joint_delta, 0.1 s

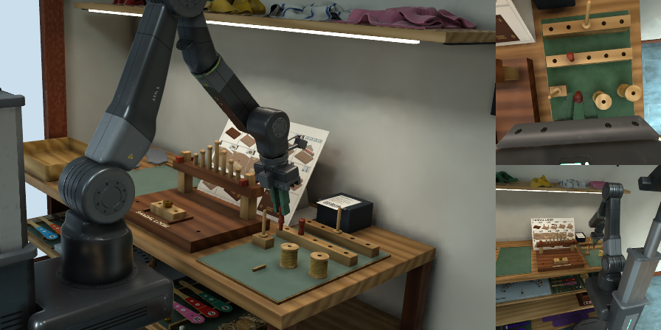R joints 2 32 103 0 31 -1, 523 -80 129, 26 -1 -97, 0 -100 1, 16. Torso joints 480. Base. Camera -524 -1056 626, 66 70 -26, 73 -68 5

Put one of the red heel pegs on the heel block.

R428470560466473600484
